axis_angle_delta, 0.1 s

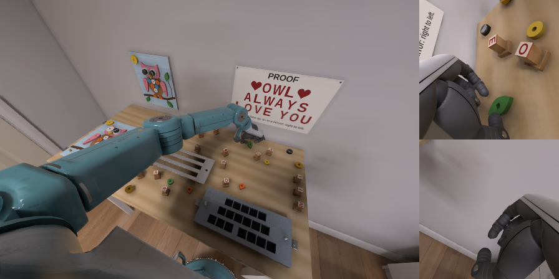R 330 -473 166, 0 0 -100, 99 -17 0, 9, tips 18 29 106, 18 64 108, 7 43 74. L 668 28 16, 17 9 -98, -46 89 0, 18, tips 17 -24 107, 17 -70 108, 7 -43 74. Base. Head 23 46. Camera 159 31 521, 64 27 -72, 39 -92 0

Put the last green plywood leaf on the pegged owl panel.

right position: 0.0 0.0 0.0; gripper: 0.9; thumb: 0.0 0.0 0.0; index: 0.1 0.0 0.0; middle: 0.0 0.0 0.0
left position: 0.0 -0.1 -1.7; rotation: -0.06 -0.19 0.98 0.4; gripper: 1.8; thumb: 0.0 0.0 0.0; index: 0.0 0.0 0.0; middle: 0.0 0.0 0.0
head: -0.1 0.0
